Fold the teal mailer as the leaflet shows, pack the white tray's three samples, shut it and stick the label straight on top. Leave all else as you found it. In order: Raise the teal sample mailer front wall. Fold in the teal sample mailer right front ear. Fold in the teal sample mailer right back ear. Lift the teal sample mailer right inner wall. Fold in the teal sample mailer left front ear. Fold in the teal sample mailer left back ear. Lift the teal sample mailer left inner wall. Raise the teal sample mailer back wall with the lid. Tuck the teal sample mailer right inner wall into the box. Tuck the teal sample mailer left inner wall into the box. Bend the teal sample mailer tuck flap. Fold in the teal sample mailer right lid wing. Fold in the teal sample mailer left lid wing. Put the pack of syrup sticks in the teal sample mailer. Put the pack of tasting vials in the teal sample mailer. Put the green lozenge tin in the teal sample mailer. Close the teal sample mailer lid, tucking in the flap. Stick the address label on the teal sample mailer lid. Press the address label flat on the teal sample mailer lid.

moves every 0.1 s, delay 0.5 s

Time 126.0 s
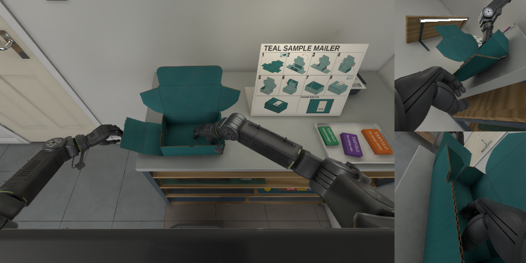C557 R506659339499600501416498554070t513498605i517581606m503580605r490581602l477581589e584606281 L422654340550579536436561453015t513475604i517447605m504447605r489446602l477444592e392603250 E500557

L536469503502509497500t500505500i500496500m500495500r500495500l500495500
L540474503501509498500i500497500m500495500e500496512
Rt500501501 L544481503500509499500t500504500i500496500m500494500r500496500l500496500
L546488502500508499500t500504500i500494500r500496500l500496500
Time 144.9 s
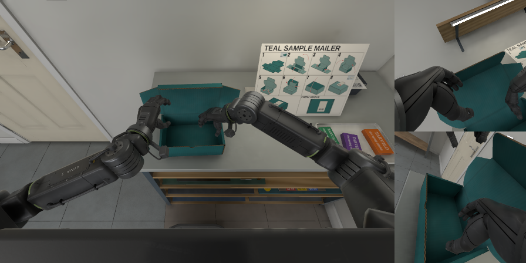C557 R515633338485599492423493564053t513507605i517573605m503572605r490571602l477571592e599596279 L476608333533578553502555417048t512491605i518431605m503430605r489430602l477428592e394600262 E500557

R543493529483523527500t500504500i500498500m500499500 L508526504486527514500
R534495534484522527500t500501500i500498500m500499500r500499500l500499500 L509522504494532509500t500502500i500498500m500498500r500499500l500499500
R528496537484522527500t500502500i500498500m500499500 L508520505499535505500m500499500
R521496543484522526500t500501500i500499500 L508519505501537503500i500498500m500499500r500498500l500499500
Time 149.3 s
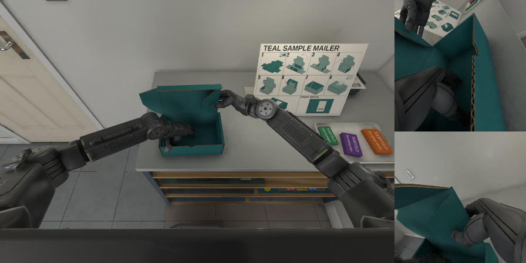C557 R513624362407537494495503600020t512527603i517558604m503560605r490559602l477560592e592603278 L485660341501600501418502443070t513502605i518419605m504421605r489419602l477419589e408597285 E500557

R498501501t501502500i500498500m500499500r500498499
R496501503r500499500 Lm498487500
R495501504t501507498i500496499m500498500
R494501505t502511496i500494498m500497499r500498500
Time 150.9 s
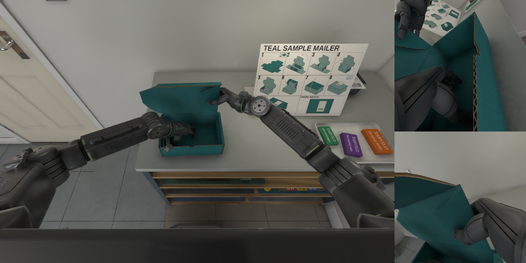C557 R509624365407537494495503600008t513532602i517552604m503553604r490553602l477553592e589604280 L485660341501600500418501443073t514502605i518421605m503411605r489419602l477419589e408597285 E500557

R505500499i500501500m500501500 Lt500498500
R508500497t500498500i500501500m500503500r500503500l500503500 Lt500500501i500499500
R511500496t500502499i500499499m500501500r500501500l500501500 Lt500501500
R514500495t500502499i500499499m500501500 Lt500502500m500501501
R516500495t500496500i500504500m500505500r500505500l500505500
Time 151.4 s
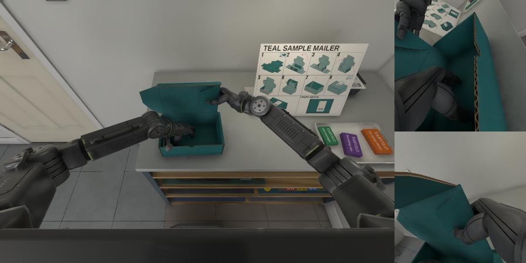C557 R509624365407537494495503600007t513532603i517552604m503552604r490552602l477551592e589604280 L485659341500600500418500443066t513497605i517422606m503415605r489419602l477419589e408597285 E500557

R520500495t500488501i500511500m500509500r500509500l500510500 Li500498500
R524500497t500491501i500507500m500505500r500506500l500508500 Lt500502500
R528500499t500486500i500509500m500508500r500508500l500510500 Lt500503500
R532500500t500491500i500503500m500503500r500503500l500505500
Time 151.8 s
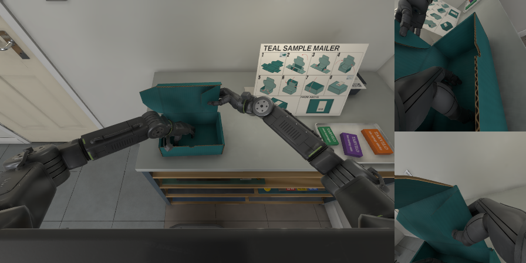C557 R511625364407537494495504600013t513529603i517554605m503554604r490554602l477554592e590603279 L485659341500600500418500443066t513497605i517422606m503415605r489419602l477419589e408597285 E500557

R537500500t500493500i500504500m500505500r500506500l500506499 Lt500502500
R533500500m500503501 Lt500498500i500501500
R521500499t500499501r500503500 Lt500496500i500502500m500501500
hold
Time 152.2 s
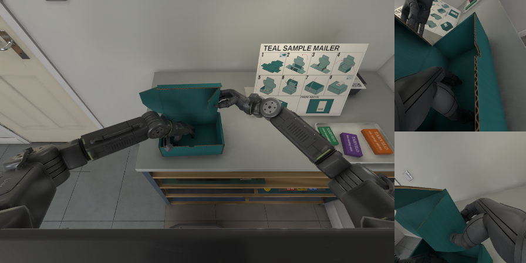C557 R519624362407537494495503600031t513519604i517563605m503561605r490562602l476562592e594603275 L485659341500600500418500443066t513498605i517422606m503415605r489419602l477419589e408597285 E500557

R502500500 Lt500497500
Lt500499500i500501500m500501501
Lt500501500m500500501
Li501500500
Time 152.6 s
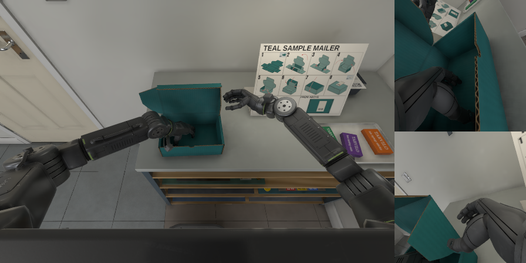C557 R530625362407537494495503600044t513511604i518567605m503567605r490568602l476569591e597603272 L485659341500600500418500443067t513498605i517421606m503415605r489419602l477419589e408597285 E500557

Lt500502500i500499500
hold
R499501501
Lt500503500
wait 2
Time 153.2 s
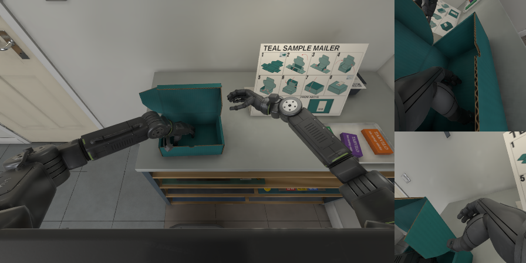C557 R531625362407537494495503600045t513511605i518567605m503568606r490568602l476570591e598603272 L485660341500600500418500443068t513498605i518420606m503415605r489419602l477419589e408597285 E500557

hold
R511500488503498497500 L497487495
R521500477507495494500 L496465492t500498500i500504500r500505500l500504502
R521501470513489488500 L491438491t500490500i500508500m500503501
R512500470519484483500 L483423491500499498500t500484500i500509500m500504500
R502501472523481480500e511493493 L467433492495493491500t499501500i500500499m500501500
R497502475524480478500 L453450495490486482500t500501500i500502500m500506500r500505500l500506501
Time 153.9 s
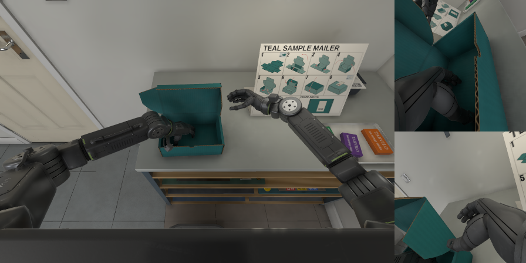C557 R531625362407537494495503600045t513511605i518567605m503568606r490568602l476570591e598603271 L485659341500600500418500443068t513498605i518420606m503415605r489419602l477419589e408597285 E500557

R495503476524479478500 L442466500486480476500t500499500i500505500m500510500l500504501
R495502476525479478500 L438476502485477472500t500496499i500506500m500511499r500507500l500506500
R496502475525479478500 L436481504485476471500t500499500i500505500m500512500r500505500l500505500
R496503474525479478500 L437485506485476471500t500497500i500505500m500510500r500505500
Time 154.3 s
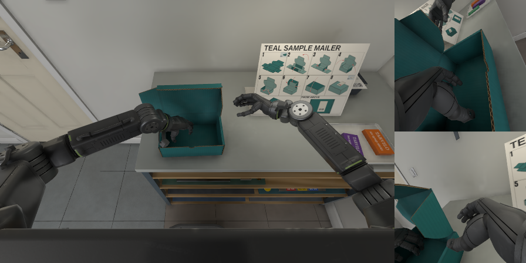C557 R537625354413548491485493599045t513511605i518567605m503568606r490568602l476570591e603601265 L483645338500600500418500443056t513491605i518427606m503417606r489424602l477422591e402592284 E500557

R496503474525479478500 L439487509485476471500t500497500m500505500r500505500l500504500
R496504475525479478500 L442489514485475471500i500503500m500504500r500505500l500504500
R496504475524479478500 L451492521485475472500t500497500r500503500e495502484
R494504474523479478500 L459494528485476472500t500495500i500503500r500502500e502509494
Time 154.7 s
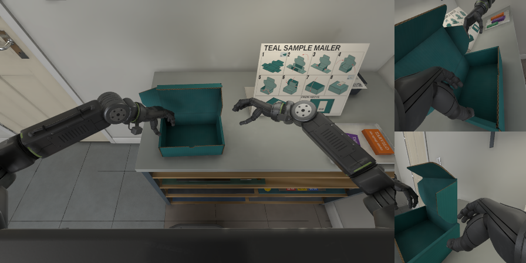C557 R537627345432573490456472585045t513511605i518567605m503568606r490568602l476570591e607598262 L466630337528595488434510426046t513489605i517432605m503428605r489430602l477429592e385582270 E500557

R480505475517480478500 L466496533485476472500t500498500i500501500m500501500
R462506478509483478500 L471497537485476472500t500495499i500503500m500502500
R443506486501488479500 L479498547486477473500t500501500i500499500m500501500
R431506496496494481500t500498500i500503501m500502500r500502500l501503500 L487498555488480476500t500501500
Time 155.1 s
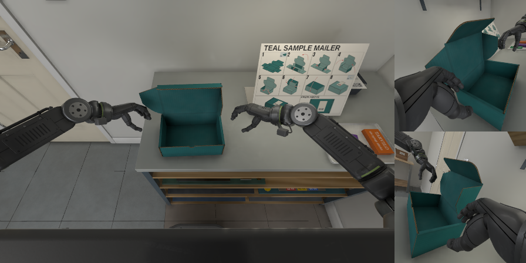C557 R537629338454589500431465563045t513511605i518567605m503568606r490568602l476570591e611595261 L447626341560579485460514409038t513486605i517437605m503436605r489436602l477435592e380579260 E500557

R427507511494502484500t500496500i500505501m500504500r500504500l501502501 L495499545492486483500m500499500
R432508523494509487500i500504500r500504500 L500499527
R452505520497509491500l500501500
R474502511l500502500
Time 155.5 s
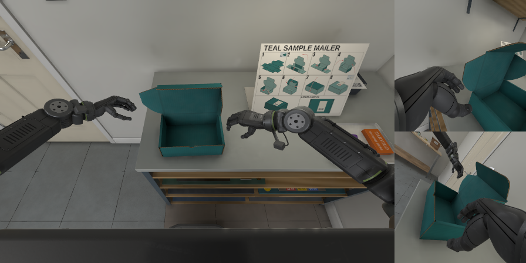C557 R532631332474596509413472542045t513511605i518567605m503568606r490568602l476570591e610594262 L438624350581557492485507401032t513483605i517439605m503438605r489437602l477435592e381583261 E500557

hold
hold
hold
hold
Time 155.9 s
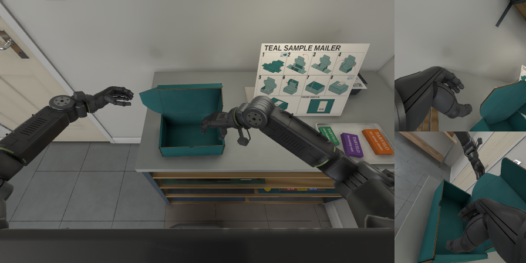C557 R511634333493600502409492541051t513508605i518572606m503571606r490571602l477572592e593602277 L435623365593538502504497400033t513483605i517437605m503438605r489437602l477435592e389589268 E500557

hold
L500499499
R502499498 L500498498
L500498498
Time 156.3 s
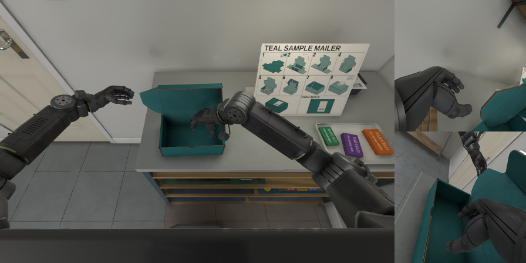C557 R504634336497600502411497546053t513507605i518572605m503572606r490572602l477574592e586603283 L435623366593537503505497400034t513484605i517437605m503437605r489437602l477435592e389590269 E500557

R502499498
hold
hold
hold
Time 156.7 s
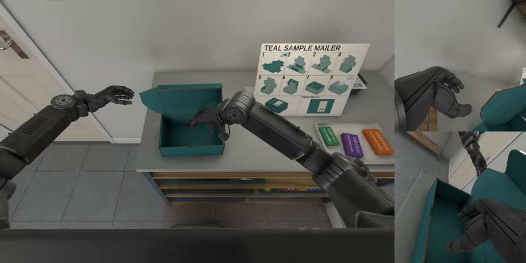C557 R504634336497600502411497546053t513507605i518572605m503572606r490572602l477574592e586603282 L435623366593537503505497400034t513484605i517437605m503437605r489437602l477435592e389590269 E500557

Le503504500
Le508512498
Le512519497
Le516523496
Le518524497
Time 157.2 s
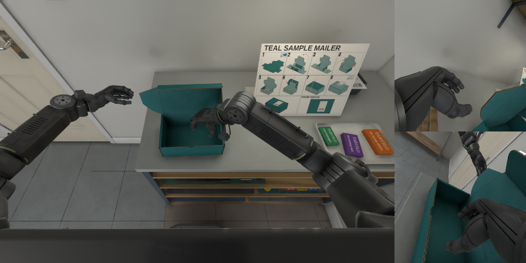C557 R504634336497600502411496546053t513507605i518572605m503572606r490572602l477574592e586603282 L435623366593537503505497400034t513484605i517437605m503437605r489437602l477435592e389590268 E500557

hold
hold
Le505505501
hold
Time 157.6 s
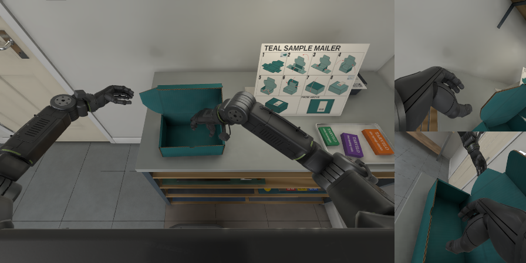C557 R504634336497600502411496546053t513507605i518572605m503572606r490572602l477574592e586603282 L435622366593537503504497400034t513484605i517437605m503437605r489437602l477435592e392594267 E500557

hold
hold
hold
R499515500499500499500t500496499i500503500m500504499r500504500l500503499 L505499508
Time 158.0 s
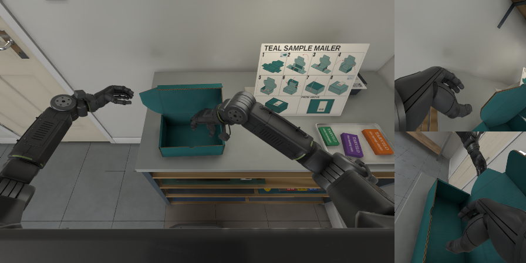C557 R504634336497600502411496546053t513507605i518572605m503572606r490572602l477574592e586603282 L435623366593537503505497400034t513484605i517437605m503437605r489437602l477435592e395598267 E500557

R496531502498500497500r500503500 L509499518
R495545503t500494500i500506500m500506500r500506500l500505498 L515500524
R495550505t500498500i500502500m500502500r500502500l500502499 L519502523
R497548506500502499500t500495500i500505500m500505500r500505500l500504498 L525505517
R499544506500504500500m500504500 L529506509
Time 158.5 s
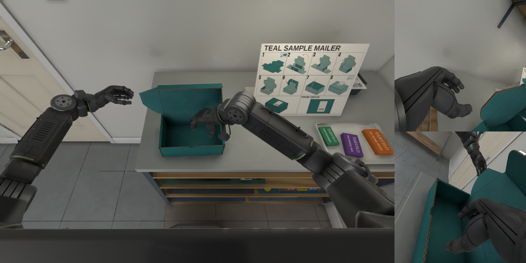C557 R504635336497600502411497546054t512506605i518573605m503572605r490573602l477575592e586603282 L435623366593537503505497400034t513484605i517437605m503437605r489437602l477435592e396599267 E500557

R500536505l499505498 L532505499
R501529505 L530502489t500503500i500498500m500498500r500497500l500498500
R500518503 L521500479500499500500
L510499472i500498500m500498500
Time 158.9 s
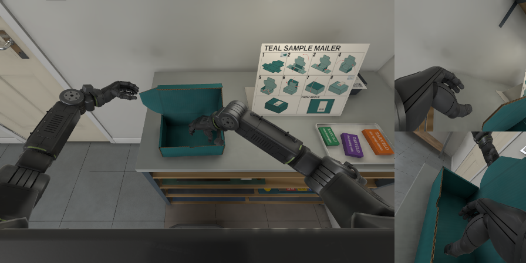C557 R502650337500600500411500546064t512501604i518578605m503578605r489578602l477577591e581607281 L440624373593537503504497400034t513484605i517437605m503437605r489437602l477435592e401599274 E500557

L506501468t500504500i500496500m500496500r500497500l500496500
L506502469t500503500i500498500m500498500r500498500l500498500
Rm499503502 L510503473t500507500i500495500m500495500r500495500l500497500
Rt501502501m499504502 L514502478t500505500i500499500m500499500r500498500
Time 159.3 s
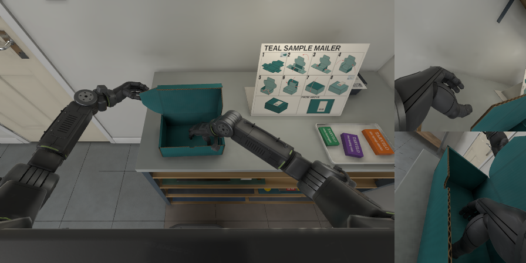C557 R502660340499600500413499548070t512497604i518581605m504579604r489581602l477580590e578609280 L449625372593537503505497400037t513485605i517436605m503436605r489435602l477434592e402602273 E500557

L518501483t500510500i500495500m500495500r500495500l500495500
Rm499505502 L522499487t501508500i500499500m500499500r500499500l500498500
Rm499506502 L525498491t502510500i500497500m500497500r500498500l500498500e497498500
Rt501503501m499507502 L528496495t502502500i500500499m500501500r500502500l500502500
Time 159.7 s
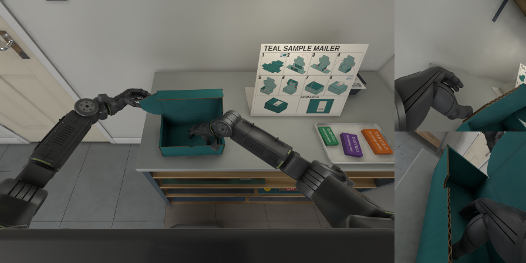C557 R502660341499600500413499549070t512496604i518580605m504578604r489581602l477581590e578609281 L451625364593537504506497400041t512487605i518433605m503433605r489433602l477431592e399603267 E500557

Rt500504501m499508502 L528496498t502494500i500502500
Rm498508502 L527496501t502486499i500506500m500504499r500504500l500504500
Rm498509501 L524497503t503481497i500509500m500505499
Rm498509501 L522499505t502482497i500509499m500506499r500506500l499505500
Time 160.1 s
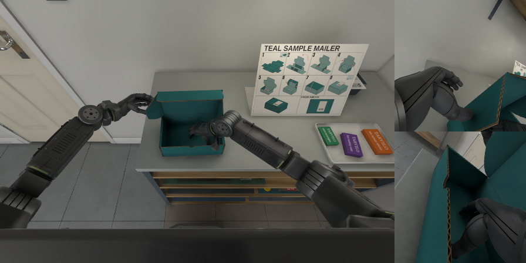C557 R502660341499600501413499548071t513496604i518581605m504578604r489581602l477581590e578609281 L456626358593537504505497400050t511491605i518429605m503429605r489429602l477427592e397603263 E500557

Rt501503500 L519500506t502483496i500510498m500507499r500507500l499506500
Rm498509501 L516500507t501493499i500506499m500504500
Rm498510501 L514500507t501494499i500506499m500504500r500506500l500506500
Rt501503500 L511500506t501495499i500506499m500504500r500505500l500505500
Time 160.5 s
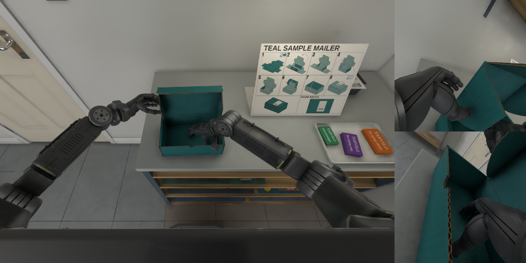C557 R502659341499600501413498549070t512498605i518581605m504579605r489581602l477581590e578609281 L465624358593537504505497400036t512482604i518435605m503433605r489432602l478431592e397602265 E500557

Li500506500m500504500r500504500l500505500
Rm498511501 L504501503t502495499i500505500m500504500r500503500l500504500
L502501502t501498500i500503500m500502500r500503500
Lt501501501i500501500r500503500l500503500
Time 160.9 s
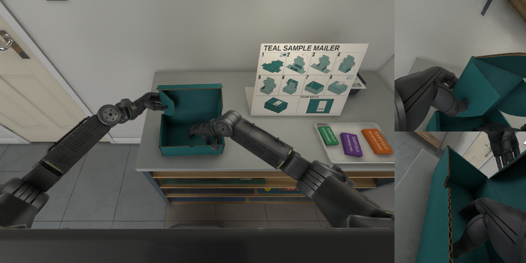C557 R502659341499600501413498548070t512498604i518581605m504579605r489581602l477581590e578609281 L471624360593537504505497400019t512471602i518441604m503439604r489439602l477437592e399603268 E500557

Rm498512500 Lt501503502r500503500
Lt501504502i500500501m500500501r500501500l500502500
Lt500503501
Li500499500r500502499
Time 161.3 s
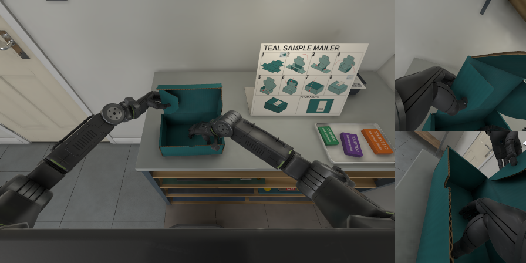C557 R502659341498600501413498548070t512498604i518581605m504579605r489581602l477581590e578609281 L472624361593537504505497400012t512469602i518445604m503443604r489444602l477443592e400603269 E500557

Lt500501500
Lt500501500i500499500
Rt500504501m499503501 L503501502t500501500r501500500l500499500
Rm499501501 L504501503t500502500i500502500m500503500
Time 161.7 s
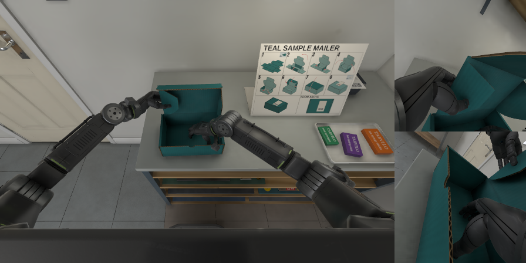C557 R502659341499600501413498549072t513498604i518581605m503583605r489581602l477581590e578609281 L472624361593537504505497400018t513474604i518444605m503443605r489445603l477445592e400603269 E500557

Rm500499501 L505500505t501496500i500502500m500501500r500501500l500501500
Ri500499500m501502500 L506500505t502487497i500505499m500503499
Rt500508501i500497501m501499501 L506500505t502479493i500509497m500504498r500503499
Rt500513501i500494501m501497501 L505500505t502481493r500503499
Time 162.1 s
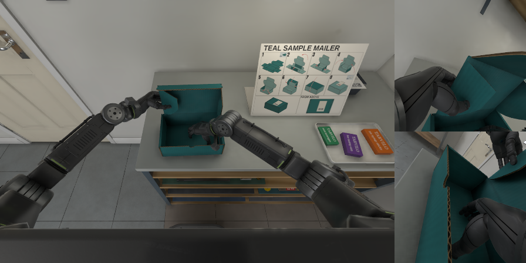C557 R502659341499600501413499549075t513497604i518581605m502588605r489581602l477581590e577609281 L472624361593537504505497400020t512476604i518443605m503443605r489446602l477445592e400603269 E500557

Rt500515501i500494501m501496501 L504500505i499509497m500504499l500502500
L503500504t501490496i499509497m500504499
Rt500515501i500494501 Lr500501500l500502500
Rt500513501m501496501 Lt502489496l500502500
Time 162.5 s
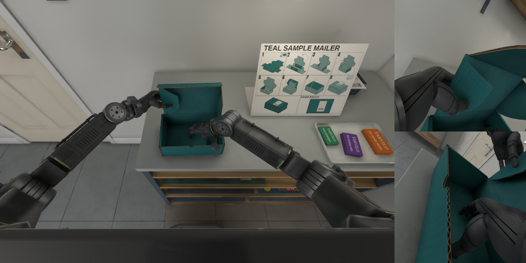C557 R502659341499600501413499549075t513497604i518580605m502588605r489581602l477581590e578609281 L474624362593537503505497400013t513472603i518446605m503446605r489446602l477446592e402603270 E500557

Rt500509501i500497500 Li500509497r500501500
Rt500506501i500498500 Lm500503499
Rt500503500i500500499m500499500 Lt501488496m500504499r500501500l500501500
Rt500501500i500501500 L502500501t501492497i500507498m500503499
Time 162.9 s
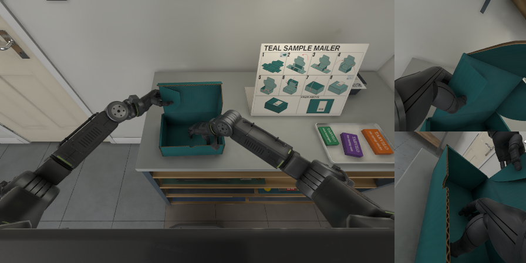C557 R502659341499600500413499549070t513501605i518578606m503587605r489581602l477581590e578609281 L475625363593537504505497400004t513466602i517449604m503449604r490449601l477448592e403604272 E500557

Ri500502500 L500500500t500497499i500502500m500501500
Rt500499500 L498500499t500500499i500499500m500499500r500499500l500499500
Ri500503500 L495500497t500501500i500499500m500498500r500498500l500498500
Rt499498500 L492500495t500499500i500501500m500500499r500499500l500499500
Rt499497500 L488499494t500499500i500500499m500500499r500499500l500499500
L485500493t500501499i500498499m500497500r500497500l500496500
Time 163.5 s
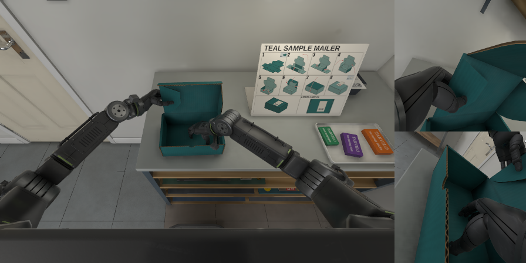C557 R502659341500600500413500549066t513502605i517577606m503585605r489581602l477581590e578609281 L475624364593537504505497400004t513466602i517450604m503450604r490450602l477450592e403604272 E500557

L482500493t500511500i500489500m500489501r500491500l500488500
Ri500503499 L478500494t500508501i500493501m501494501r500495500l500493500
Rt499496499 L474500496t500514501i500490501m500492501r500492500l500491500
L471499498t500511501i500496501m500497501r500496500
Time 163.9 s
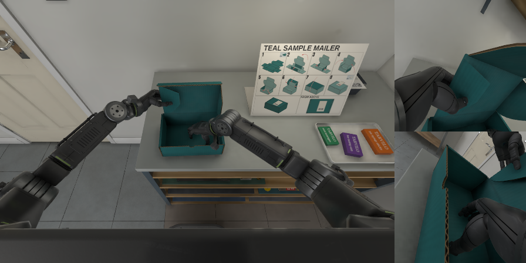C557 R502659341500600500413500549066t513503605i518577606m503586605r489581602l477581589e577609281 L473624363593537504505497400009t513469603i517448604m503448604r490448602l477449592e401603270 E500557

L466500497t500510500i501492500m500493500r500492500l500491500
Ri500501500 L465499496t500505500i501496500m500495500r500494500
L474500496i500498500
hold
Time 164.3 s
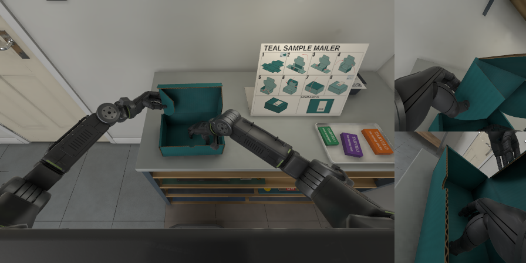C557 R502659341500600500413500549067t513502605i518578606m503585605r489581602l477581590e577609281 L466624360593537504505497400026t512478603i517439605m503440605r489441602l477440592e399603266 E500557

hold
hold
hold
hold
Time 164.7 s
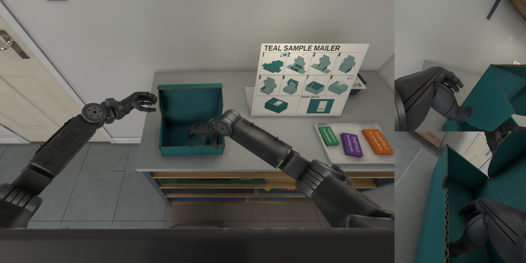C557 R502659341500600500413500549068t513502604i518580605m503585605r489581602l477581590e577609281 L457624359593537504505497400043t512488604i518432605m503434605r489434602l477431592e396602263 E500557

hold
L502500501
hold
hold
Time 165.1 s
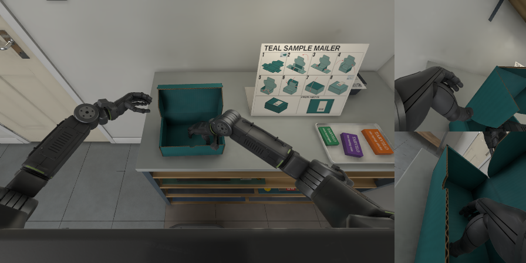C557 R502659341500600500413500549069t513502604i518581605m503585605r489581602l477581590e577609281 L453624359593537504505497400044t512489604i517432605m503432605r489432602l477430592e396602262 E500557

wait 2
Re496507493
Re489514485
Re481521478
Re475524474
Re471524473
Re476518478
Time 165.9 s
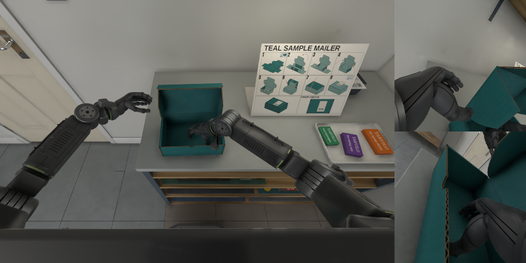C557 R502659341500600500413500549069t513502604i518581605m503585605r489581602l477581589e577610281 L453624359593537504505497400044t512489604i517432605m503432605r489432602l477430592e396602262 E500557

hold
hold
L502500500
hold
